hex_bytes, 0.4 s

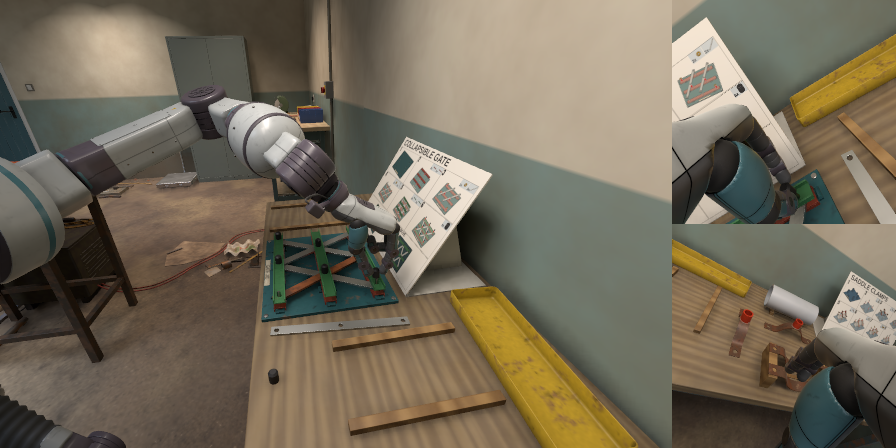R -190 252 57, 0 100 0, 99 0 -17, 119, tips 21 -14 152, 30 130 154, 6 130 155. L 76 359 531, 8 100 1, -98 8 -17, 1, tips 21 -42 153, 24 -73 155, 8 -54 85. Camera 424, -1 43 90, 100 2 0

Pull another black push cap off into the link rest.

800801800800800800000800800800800800800800800800A6F931798800800800FFF8008008008008008008018007CF
